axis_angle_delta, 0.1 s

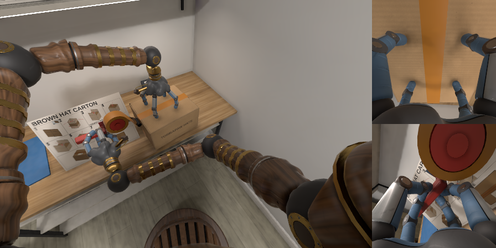R 585 337 197, 90 44 0, -13 27 -95, 17, tips 0 -17 173, 16 16 173, -5 20 175, -17 -13 174. L 739 21 192, 0 0 -100, 33 94 0, 156, tips 0 88 179, 88 0 179, 0 -88 179, -88 0 179. Base. Camera 111 -11 779, 61 -12 -78, -18 -98 0

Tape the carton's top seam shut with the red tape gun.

right position: 0.2 -0.2 -0.6; rotation: -0.85 -0.47 -0.25 1.4; gripper: 0.3; thumb: -0.3 1.8 -1.2; index: -1.9 -3.3 -1.3; middle: 0.5 -3.2 -2.2; ring: 2.7 3.1 -1.9
left position: 0.0 0.0 -0.3; rotation: -0.38 -0.92 -0.01 0.4; gripper: 15.6; thumb: 0.0 0.0 0.0; index: -0.1 0.0 0.1; middle: 0.0 0.0 0.0; ring: 0.1 0.0 0.0
base: 0.0 0.0 0.0
